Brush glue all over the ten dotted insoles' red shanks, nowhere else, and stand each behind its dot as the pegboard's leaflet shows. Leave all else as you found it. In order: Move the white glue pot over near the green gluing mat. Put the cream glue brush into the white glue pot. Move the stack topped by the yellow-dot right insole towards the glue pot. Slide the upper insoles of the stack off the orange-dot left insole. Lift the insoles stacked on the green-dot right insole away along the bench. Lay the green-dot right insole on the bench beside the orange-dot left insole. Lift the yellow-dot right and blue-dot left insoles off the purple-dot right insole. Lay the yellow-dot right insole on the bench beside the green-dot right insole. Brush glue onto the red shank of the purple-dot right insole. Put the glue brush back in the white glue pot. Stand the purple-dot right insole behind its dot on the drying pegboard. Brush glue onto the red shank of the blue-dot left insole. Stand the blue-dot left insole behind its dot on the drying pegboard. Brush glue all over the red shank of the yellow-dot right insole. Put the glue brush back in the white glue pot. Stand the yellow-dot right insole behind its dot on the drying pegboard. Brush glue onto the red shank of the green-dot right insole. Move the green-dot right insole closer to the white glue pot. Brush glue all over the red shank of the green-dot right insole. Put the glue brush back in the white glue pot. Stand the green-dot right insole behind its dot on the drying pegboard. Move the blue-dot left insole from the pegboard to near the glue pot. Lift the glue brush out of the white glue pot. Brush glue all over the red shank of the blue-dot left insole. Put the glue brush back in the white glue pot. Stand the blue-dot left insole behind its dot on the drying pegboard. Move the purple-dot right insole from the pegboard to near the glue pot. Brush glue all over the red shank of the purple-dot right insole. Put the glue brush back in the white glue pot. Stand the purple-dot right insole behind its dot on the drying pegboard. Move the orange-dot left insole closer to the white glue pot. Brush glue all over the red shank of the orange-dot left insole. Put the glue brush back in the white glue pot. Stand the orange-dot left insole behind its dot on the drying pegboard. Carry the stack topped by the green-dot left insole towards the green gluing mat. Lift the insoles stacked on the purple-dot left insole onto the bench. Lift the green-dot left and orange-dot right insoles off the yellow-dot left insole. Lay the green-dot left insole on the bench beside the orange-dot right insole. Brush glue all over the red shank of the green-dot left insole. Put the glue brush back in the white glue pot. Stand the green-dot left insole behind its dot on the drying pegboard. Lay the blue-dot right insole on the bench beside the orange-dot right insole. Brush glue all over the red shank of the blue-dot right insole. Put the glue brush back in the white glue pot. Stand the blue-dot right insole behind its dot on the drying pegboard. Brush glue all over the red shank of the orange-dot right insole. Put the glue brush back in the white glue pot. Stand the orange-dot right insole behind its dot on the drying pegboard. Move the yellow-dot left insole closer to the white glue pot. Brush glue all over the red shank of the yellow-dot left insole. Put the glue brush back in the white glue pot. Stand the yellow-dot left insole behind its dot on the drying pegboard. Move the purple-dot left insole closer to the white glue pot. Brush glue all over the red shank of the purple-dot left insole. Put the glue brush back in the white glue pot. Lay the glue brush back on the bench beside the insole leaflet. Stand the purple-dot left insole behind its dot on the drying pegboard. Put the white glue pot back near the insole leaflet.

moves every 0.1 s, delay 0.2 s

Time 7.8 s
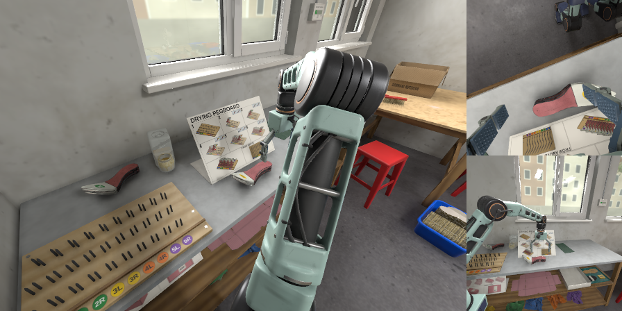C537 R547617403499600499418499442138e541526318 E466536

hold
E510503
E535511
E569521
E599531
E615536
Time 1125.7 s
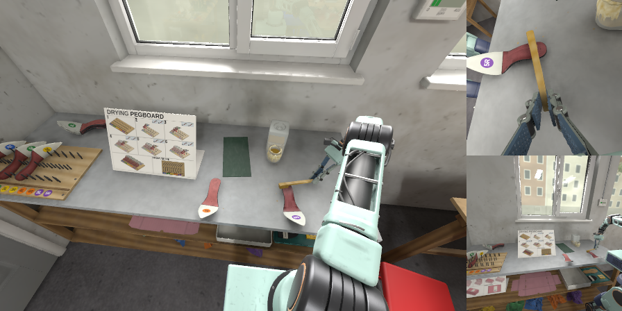C549 R599686374450581470480523595013e587588333 E506549

R488496498
R473493496
R470495496
R480499497
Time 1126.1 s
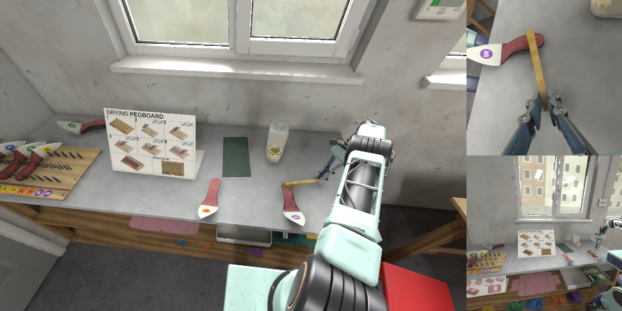C549 R603687375450581470481523595013e589593332 E506549

R494502499
R509503501500500500500
R521503503501500499500
R527503504
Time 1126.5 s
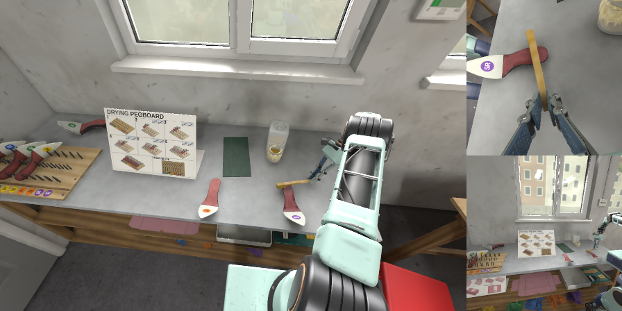C549 R595686373451582470480523595013e584583334 E506549

R528503504
R511501501
R488496498
R472494497
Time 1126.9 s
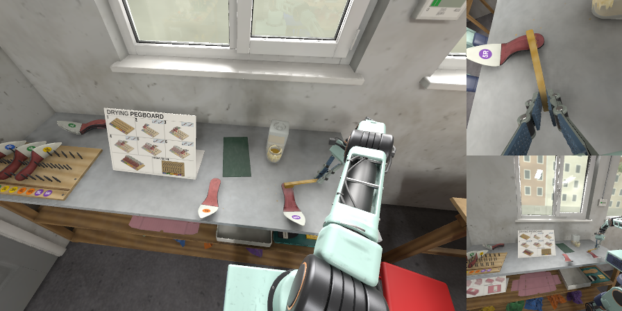C549 R605687375452582470480523595013e590594331 E506549

R470496496
R480499497
R494501499500499499500
R509502501
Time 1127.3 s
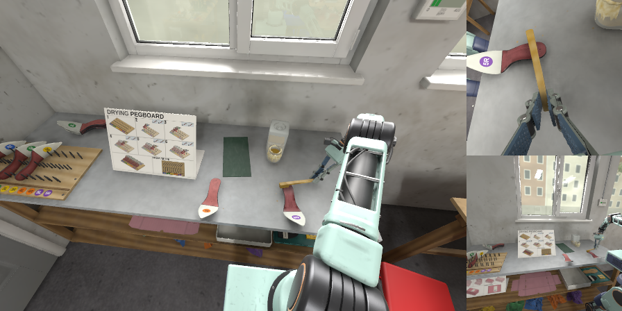C549 R596686373452583471481523596013e585583333 E506549

R520503503
R527504503
R528504504
R511500502500500499500
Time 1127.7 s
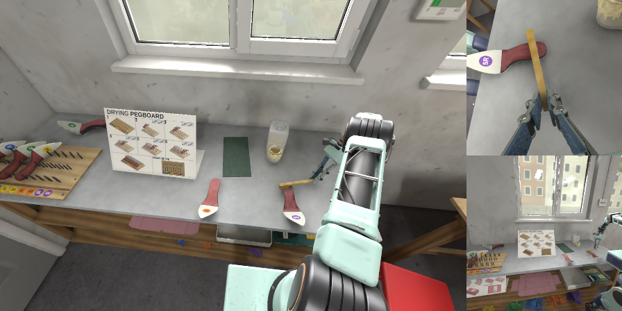C549 R599686374453583470480523595013e586585333 E506549

R488496498
R472493497
R470495496e477468509
R480499497e484483506
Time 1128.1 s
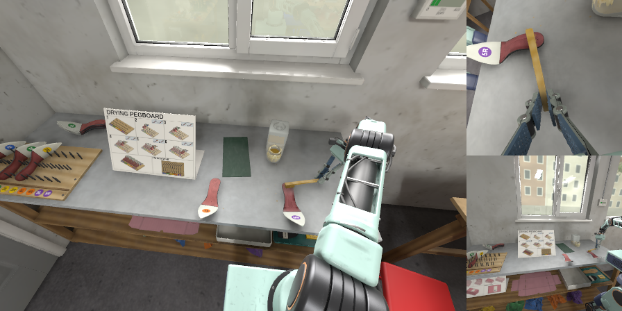C549 R603687375453583470480523595013e588589332 E506549

R493502499e494496501
R509503501500500500500e506508498
R521503503
R526504505
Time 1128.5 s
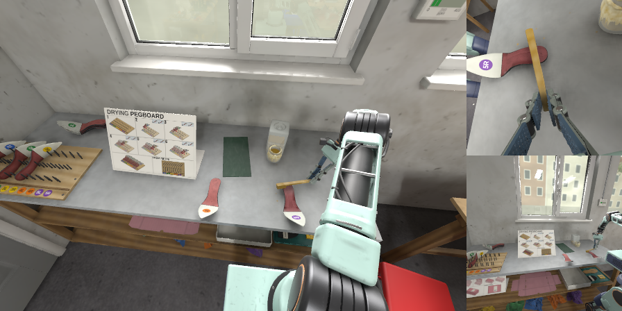C549 R594686373454584470480523595013e581580335 E506549

R527504507500500499500
R518500499503500499500
R506494487506501500500
R498489479507501501500
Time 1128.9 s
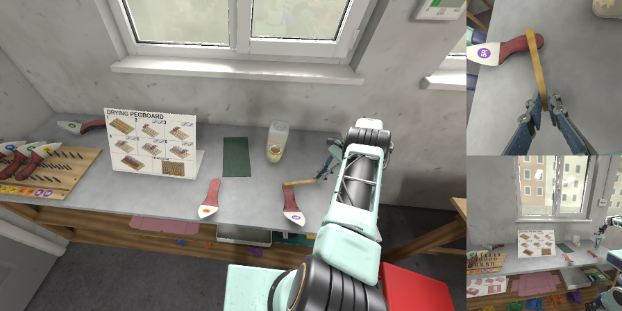C549 R604687376455584470480523595013e588592332 E506549

R496488477507501501500
R497492475511501502500
R497497470518502503500
R496501465522502504500
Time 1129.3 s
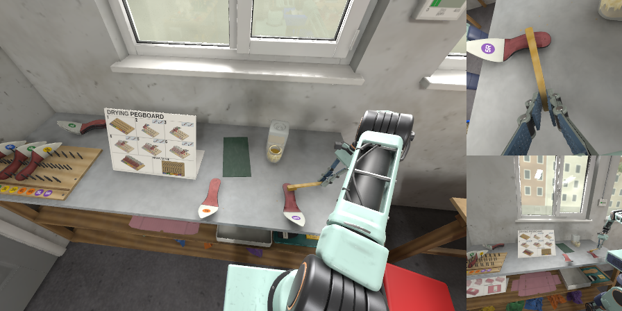C549 R605684368453586480482513597013e588574329 E506549

R497503464520502504500
R500505468513501503500
R502505477506500501500
R501503489502500501500
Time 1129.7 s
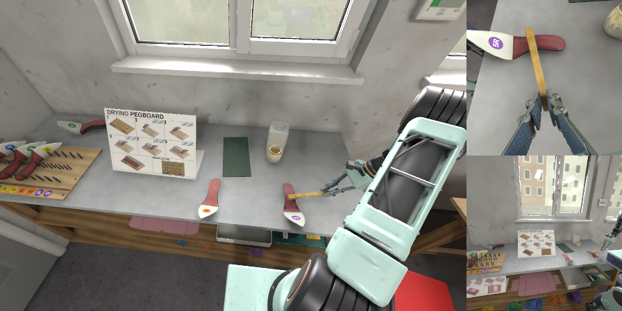C549 R604684354449586507485483597013e597555315 E506549

R501501498
hold
hold
hold
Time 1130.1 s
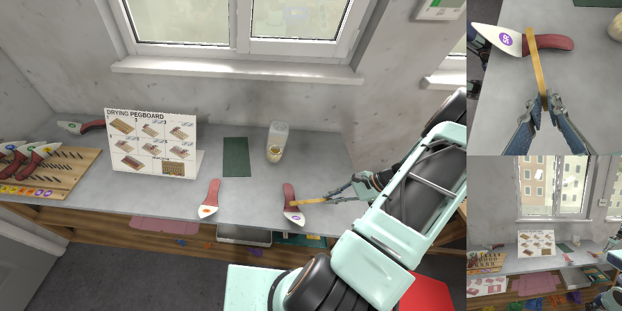C549 R605685348448584512486477596013e601553311 E506549

R500490501
R499480504499500499500
R491472515498501496500
R481469527496502494500
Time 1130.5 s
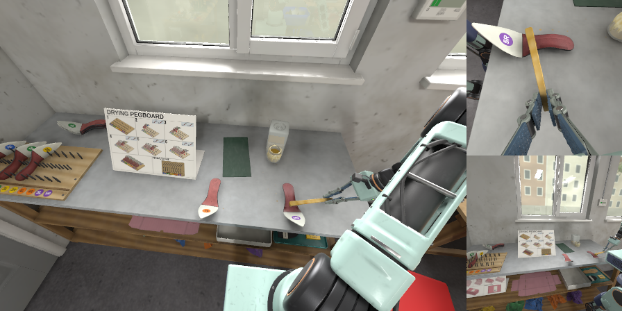C549 R605684348448584512486477596013e600552310 E506549

R476467533495502493500
R475468534495502493500
R475468535496503493500
R475468536496503492500
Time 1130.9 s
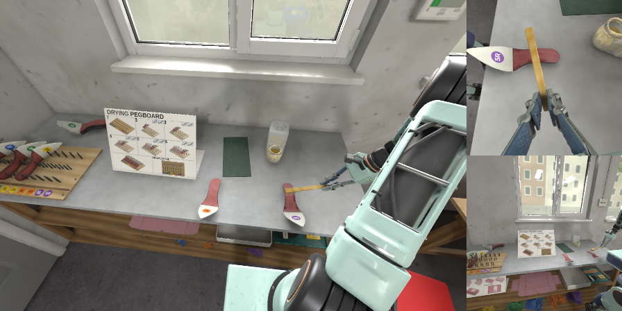C549 R599670358455589509486483598013e587541313 E506549

R475469535496503492500
R475468535496503492500
R475467535496502492500
R475468534496502492500
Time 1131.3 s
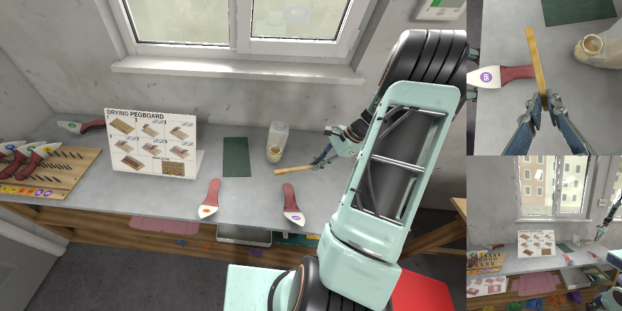C549 R587656373467594505489491599013e569534316 E506549

R475468535496503492500
R475468535497503492500
R475468535497503492500
R477470533497503493500
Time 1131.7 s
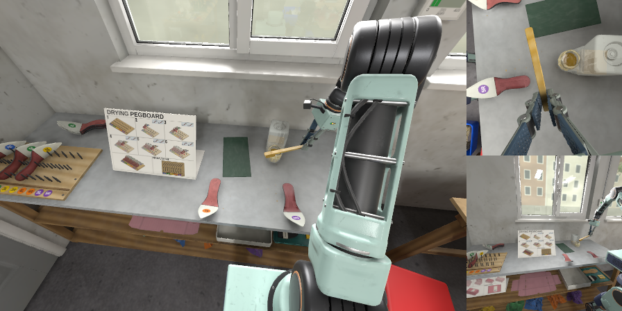C549 R576642388479598500492498600013e555532319 E506549

R482477526498503494500
R488486517499502496500
R494493508
hold
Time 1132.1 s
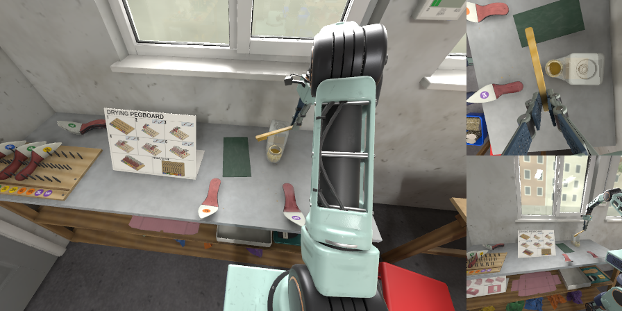C549 R566629402491600496497503600013e546537323 E506549

hold
hold
R492501499500499496500
R483502499501498492500
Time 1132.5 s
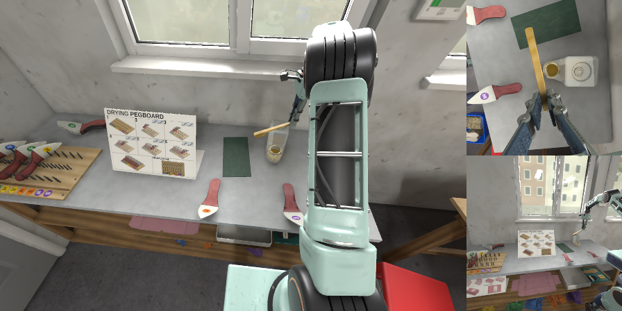C549 R564627404492600496498504600013e545538324 E506549

R478502498502498490500
R480501498502499490500
R489500499501499494500
R496500500
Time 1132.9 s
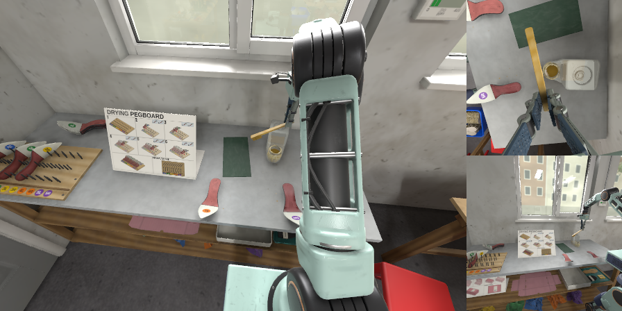C549 R560628404500600497496503600013e538535322 E506549

hold
hold
hold
B500495500
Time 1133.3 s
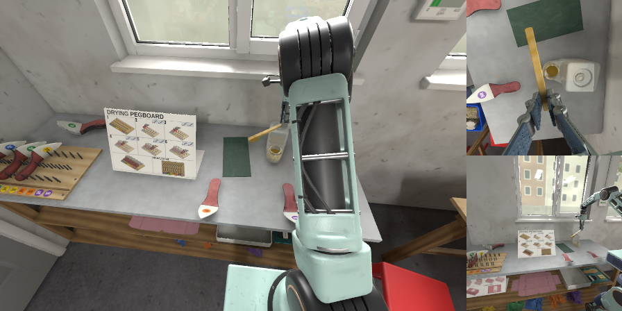C549 R555628403507600499495502600013e534534321 E506549

B500487500
B501479500
B501474500
B501474500
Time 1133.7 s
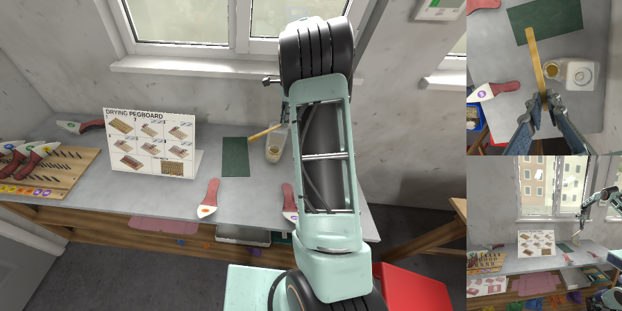C549 R556628403507600499495502600013e536534321 E506549

B501478500
B501485500
hold
hold
